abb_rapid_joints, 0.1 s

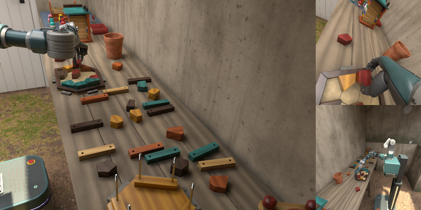R joints 86 36 -97 113 67 -49 29, 482 47 62, -1 0 -100, 56 83 -1, 49, tips 15 13 124, 24 77 125, 7 78 125, -10 43 56, -22 42 51. Torso joints 670. Base. Camera 204 -1328 625, 43 73 -52, 88 -48 5
MoveAbsJ [86.3,36.4,-96.6,113.1,67.3,-49.4,28.6], vmax, fine, tool0;
g_MoveTo 49.5;
Set_thumb [14.7,13.1,124.4];
Set_index [24.4,76.6,125.1];
Set_middle [6.6,78.5,125.4];
Set_ring [-10.0,43.2,56.3];
Set_little [-21.7,41.6,50.7];
Set_torso [669.6];
Set_base [0.0,0.0,0.0];

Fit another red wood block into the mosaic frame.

MoveAbsJ [85.8,36.5,-96.8,112.9,66.8,-49.1,28.6], vmax, fine, tool0;
g_MoveTo 34.6;
Set_thumb [15.1,23.5,123.5];
Set_index [23.7,71.5,124.5];
Set_middle [6.6,72.8,124.4];
Set_ring [-10.1,43.4,56.2];
Set_little [-21.1,40.8,51.2];
Set_base [0.1,-0.2,0.0];
